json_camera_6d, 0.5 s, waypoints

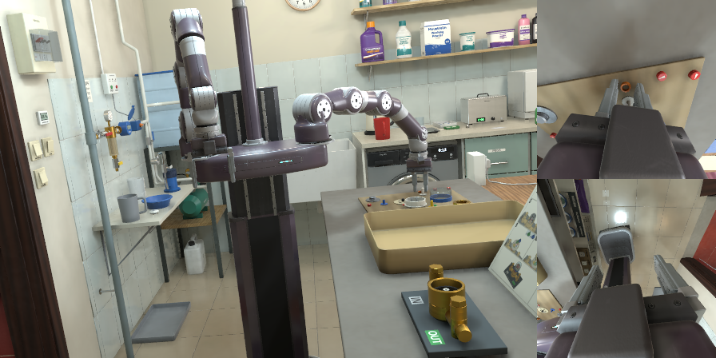R -152 3 1392, 11 97 20, -98 13 -11, 94. L 619 38 2041, 12 97 20, 92 -3 -39, 31. Base. Camera 1394, -11 -97 -20
{"right": {"position": [-0.152, 0.003, 1.392], "rotation": [0.135, 0.182, -0.974, -0.985, 0.132, -0.112], "gripper": 0.094}, "left": {"position": [0.619, 0.038, 2.041], "rotation": [0.371, -0.225, 0.901, 0.921, -0.031, -0.388], "gripper": 0.031}, "base": [0.000, 0.000, 0.000]}

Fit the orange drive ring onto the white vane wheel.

{"right": {"position": [-0.151, 0.004, 1.391], "rotation": [0.136, 0.182, -0.974, -0.985, 0.133, -0.112], "gripper": 0.094}, "left": {"position": [0.619, 0.042, 2.041], "rotation": [0.370, -0.227, 0.901, 0.922, -0.032, -0.387], "gripper": 0.009}, "base": [0.000, 0.000, 0.000]}
